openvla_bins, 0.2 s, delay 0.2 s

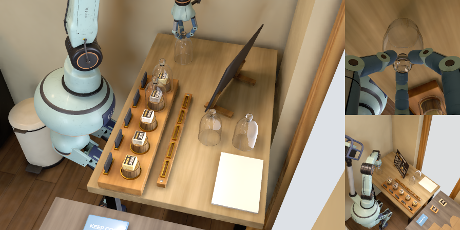R 45 -327 1540, 4 65 76, 28 72 -64, 18, tips 0 -17 145, 14 9 145, -16 8 145. Base. Camera 1013, 0 -69 -72

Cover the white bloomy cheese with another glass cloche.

125 122 98 128 128 128 5 128 128 128 128 128 128 128 128 128 128 128 128
